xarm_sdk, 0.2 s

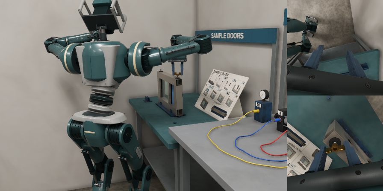R 399 -294 283, 0 0 -100, -16 99 0, 41. L 360 270 332, 0 0 -100, 98 18 0, 54. Base. Camera -1251 -831 546, 88 42 -22, 42 -91 -4
right.set_servo_cartesian([399.5, -293.5, 283.5, -179.8, 0.1, -171.1])
right.set_gripper_position(315)
left.set_servo_cartesian([360.5, 269.7, 332.1, 180.0, -0.2, 100.4])
left.set_gripper_position(415)
base.move(0.0, 0.0, 0.0)

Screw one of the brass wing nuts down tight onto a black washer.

right.set_servo_cartesian([399.5, -293.5, 278.5, -179.8, 0.1, -171.1])
right.set_gripper_position(246)
base.move(0.0, -0.1, 0.0)
